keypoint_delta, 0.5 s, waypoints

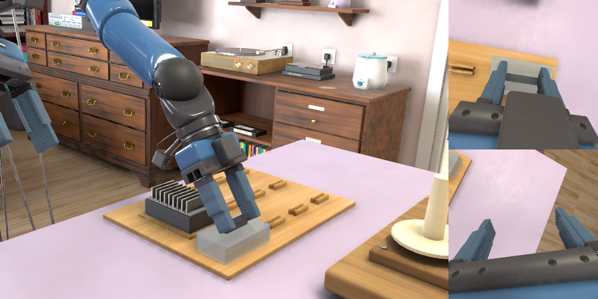R -222 170 560, 48 81 -34, -15 -30 -94, 94. L 33 320 694, 44 82 -37, -65 0 -76, 49. Camera 378, 1 30 95, 100 -4 0

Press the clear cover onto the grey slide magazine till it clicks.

L500479511487501499488501476
